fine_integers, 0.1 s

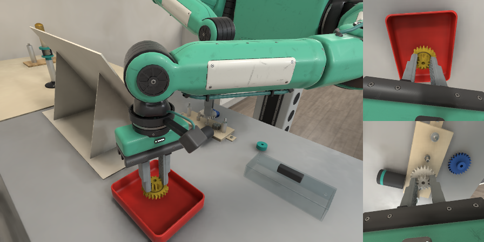R 511 50 67, 0 0 -100, -87 -49 0, 24. L 796 167 54, 1 0 -100, 98 -19 1, 24. Base. Camera 960 406 354, -59 -62 -51, -74 68 3
51076,4982,6652,27088,-15903,-52,2400,79603,16671,5404,24218,19971,96,2391,0,0,0

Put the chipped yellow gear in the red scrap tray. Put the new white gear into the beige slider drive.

51098,4998,6643,27081,-15900,-51,13,79643,16666,3705,24213,19962,105,2,-4,8,-1
